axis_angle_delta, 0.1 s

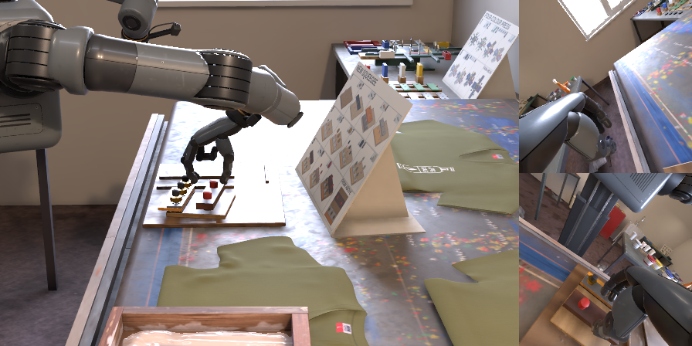R 442 17 80, -2 4 -100, -88 48 3, 44, tips 17 17 124, 26 77 125, 6 77 124, -13 40 67. L 401 410 193, -1 0 -100, -12 -99 0, 21, tips 17 -28 124, 25 -65 125, 6 -65 125, -13 -40 67. Base. Camera -84 -1615 657, 35 88 -32, 93 -37 0

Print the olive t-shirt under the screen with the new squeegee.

right position: 0.2 0.0 -2.0; rotation: -0.01 0.02 -1.00 0.5; gripper: 4.4; thumb: 0.0 0.0 0.0; index: 0.0 0.0 0.0; middle: 0.0 0.0 0.0; ring: 0.0 -0.1 0.0
left position: 0.0 0.0 0.0; gripper: 2.1; thumb: 0.0 0.0 0.0; index: 0.0 0.0 0.0; middle: 0.0 0.0 0.0; ring: 0.0 0.0 -0.1
base: 0.0 0.0 0.0
